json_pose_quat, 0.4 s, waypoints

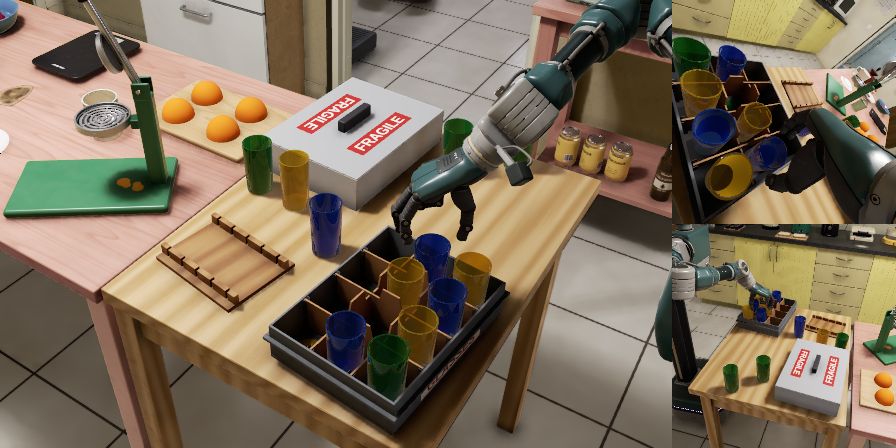R 425 -77 125, -1 -1 -100, 87 49 -1, 64, tips 15 7 124, 24 86 125, 6 86 125, -10 40 60, -22 40 54. Camera 131 726 832, 39 -67 -63, -87 -50 0
{"arm": {"position": [0.425, -0.077, 0.125], "rotation": [0.001, -0.505, -0.863, 0.005], "gripper": 0.064, "thumb": [0.015, 0.007, 0.124], "index": [0.024, 0.086, 0.125], "middle": [0.006, 0.086, 0.125], "ring": [-0.010, 0.040, 0.060], "little": [-0.022, 0.040, 0.054]}}

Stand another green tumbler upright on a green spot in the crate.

{"arm": {"position": [0.421, -0.149, 0.155], "rotation": [-0.001, -0.397, -0.918, 0.008], "gripper": 0.065, "index": [0.024, 0.087, 0.125], "middle": [0.006, 0.087, 0.125], "ring": [-0.010, 0.040, 0.064], "little": [-0.021, 0.040, 0.059]}}
